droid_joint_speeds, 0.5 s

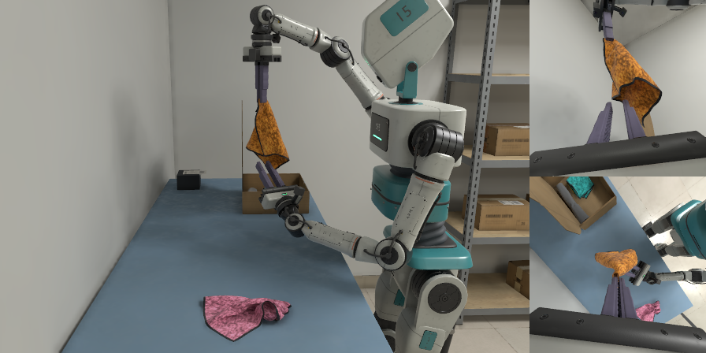R joints 143 4 -136 45 -29 107 161, 501 -133 494, 0 0 -100, -72 69 0, 2. L joints 15 2 -35 86 -32 37 -128, 495 -122 272, 38 -75 55, -89 -45 0, 24. Torso joints 402. Base. Camera 527 1413 611, -2 -97 -24, -100 2 0

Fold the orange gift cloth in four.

[0.00, 0.00, 0.00, 0.00, 0.00, 0.00, 0.00, 0.99, 0.01, -0.08, -0.05, -0.11, 0.26, 0.00, -0.37, 0.81, 0.000, 0.000, 0.000, 0.000]
